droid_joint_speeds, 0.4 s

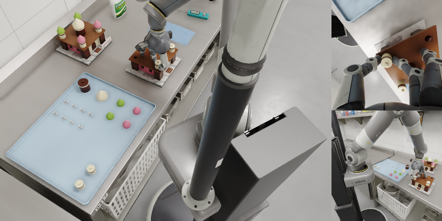R joints 40 39 42 114 -52 49 12, 552 -47 112, 0 0 -100, 100 3 0, 24, tips 0 -25 175, 30 95 176, 0 22 178, -30 103 173. Torso joints 890. Base. Camera -227 360 1031, 49 -28 -83, -49 -87 1

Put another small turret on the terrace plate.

[0.00, 0.00, 0.00, 0.00, 0.00, 0.00, 0.00, 0.79, 0.000, -0.026, 0.005, 0.000, 0.000, 0.000, 0.000, 0.035, 0.008, 0.000, 0.005, -0.004, 0.000, 0.000, 0.000, 0.000]
